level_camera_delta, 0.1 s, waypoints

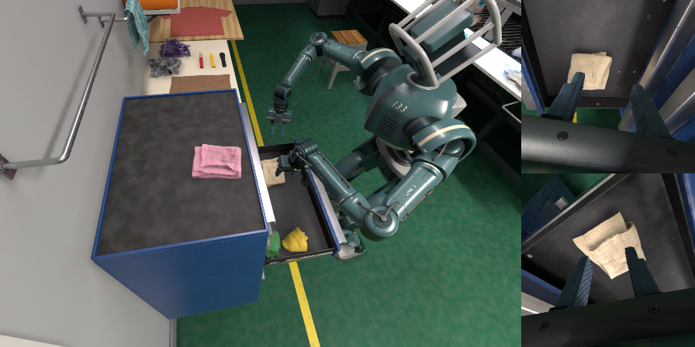R 119 898 960, -4 96 -27, 99 0 -17, 40. L 131 806 636, -20 94 27, -98 -16 -13, 54. Base. Camera 1639, 3 79 62, 100 -4 0

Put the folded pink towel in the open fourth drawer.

R500500500501500501500 L499457485503499498500 B501500500
